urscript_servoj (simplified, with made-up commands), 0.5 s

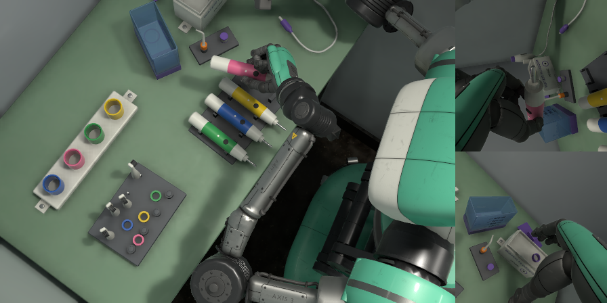R joints 75 32 -20 107 41 -115 28, 575 -224 209, 0 0 -100, 100 0 0, 96, tips 15 -12 123, 21 106 124, 4 106 125, -13 107 122, -28 104 102. L joints 89 18 -68 123 35 -81 -7, 486 -104 162, 76 10 -64, -12 99 1, 12, tips 16 -28 124, 15 -65 125, 7 -44 63, -10 -41 57, -21 -41 52. Torso joints 140. Base. Camera 344 348 1309, 9 -24 -97, -91 -42 2
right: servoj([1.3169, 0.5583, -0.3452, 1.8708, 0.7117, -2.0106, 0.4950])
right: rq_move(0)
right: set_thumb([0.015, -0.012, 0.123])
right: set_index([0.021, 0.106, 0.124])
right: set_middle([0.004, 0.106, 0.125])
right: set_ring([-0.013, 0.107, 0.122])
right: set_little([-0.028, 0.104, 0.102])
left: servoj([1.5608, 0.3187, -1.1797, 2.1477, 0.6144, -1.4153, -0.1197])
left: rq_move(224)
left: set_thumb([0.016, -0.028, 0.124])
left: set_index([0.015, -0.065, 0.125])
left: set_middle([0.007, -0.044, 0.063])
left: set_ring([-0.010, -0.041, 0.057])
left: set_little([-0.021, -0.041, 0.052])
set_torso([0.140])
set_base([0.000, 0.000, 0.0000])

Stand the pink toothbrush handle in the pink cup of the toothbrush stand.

right: servoj([1.3180, 0.5583, -0.3451, 1.8714, 0.7118, -2.0117, 0.4952])
left: servoj([1.5283, 0.3652, -1.0250, 2.1584, 0.5491, -1.5114, 0.1823])
left: rq_move(255)
left: set_thumb([0.017, -0.041, 0.120])
left: set_index([0.017, -0.052, 0.121])
left: set_middle([0.007, -0.045, 0.063])
left: set_little([-0.021, -0.042, 0.051])
set_base([0.000, 0.000, -0.0001])
